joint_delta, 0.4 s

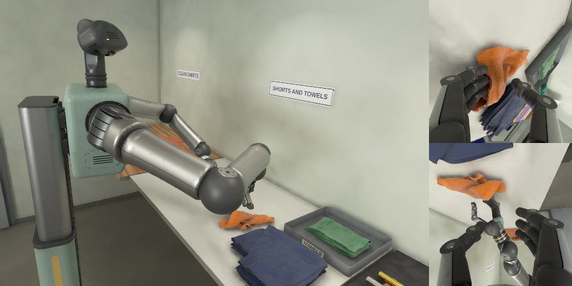R joints 66 60 -72 108 -58 12 -42, 518 -155 199, 10 64 -76, -100 6 -8, 54, tips 0 -37 145, 23 35 147, 0 35 146, -23 35 146. L joints 78 23 -113 90 -20 -24 -69, 620 -35 64, 48 -44 -76, 67 -37 64, 41, tips 0 29 145, 23 -30 146, 0 -30 146, -23 -29 147. Torso joints 805. Base. Camera -1 -997 722, 43 85 -30, 90 -43 5

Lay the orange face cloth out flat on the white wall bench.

R500500500500500500500501t500500500i500500500m500500500r500500500 L501499500501490500504501t500502501i500501500m500501500r500500500 B500500500
